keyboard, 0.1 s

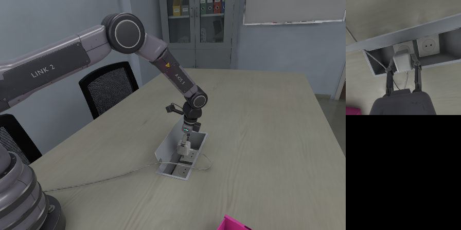R 9 443 605, -22 97 8, 36 0 93, 35. Camera 1237, -3 46 89, 100 7 0

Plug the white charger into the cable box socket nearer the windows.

> f13 x9
